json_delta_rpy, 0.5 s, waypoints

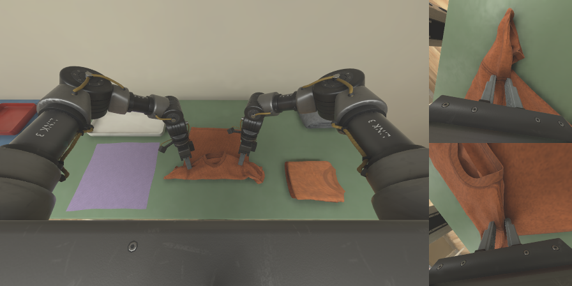R 451 -128 25, -40 14 -91, 86 -28 -42, 21. L 430 121 26, -40 -15 -91, 85 31 -43, 21. Base. Head 0 57. Camera 120 0 697, 54 0 -84, 0 -100 0

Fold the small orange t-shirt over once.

{"right": {"position": {"x": -0.1, "y": 0.1, "z": 0.5}, "rotation": {"roll": 0.1, "pitch": -0.7, "yaw": 0.4}, "grip": 0.11}, "left": {"position": {"x": -0.8, "y": -0.8, "z": 0.4}, "grip": 0.11}, "base": {"forward": 0.0, "left": 0.0, "turn_left": 0.1}, "head": {"pan": -0.1, "tilt": 0.0}}
